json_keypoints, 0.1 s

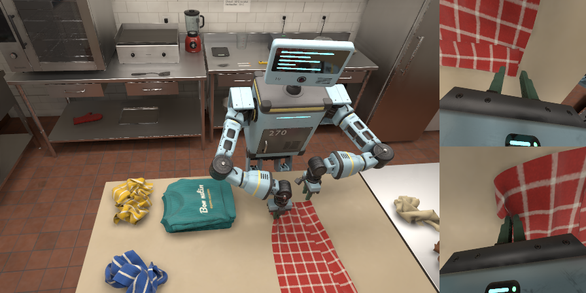R 407 -92 834, 1 0 -100, 0 100 0, 5. L 348 68 917, 1 0 -100, -100 0 -1, 32. Base. Camera 1150 -498 2004, -74 10 -67, 11 99 3
{"right": {"points": [405.5, -92.1, 953.6, 406.9, -105.0, 833.6, 406.8, -79.7, 833.5]}, "left": {"points": [346.8, 68.5, 1036.8, 321.7, 68.1, 916.6, 373.6, 68.2, 917.0]}, "base": [0.0, 0.0, 0.000]}

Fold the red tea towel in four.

{"right": {"points": [405.4, -90.7, 949.6, 406.6, -104.2, 829.6, 406.5, -77.4, 829.6]}, "left": {"points": [347.3, 68.5, 1036.6, 322.2, 68.1, 916.4, 374.1, 68.2, 916.7]}}
